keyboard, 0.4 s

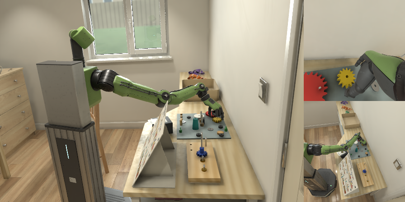R 384 682 1588, 12 99 11, 71 0 -71, 54, tips 15 0 124, 15 94 126, 6 44 74, -10 40 66. Base. Camera 737, -2 32 95, 100 6 0

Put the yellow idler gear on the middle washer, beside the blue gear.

> d2 f9 w5 q3
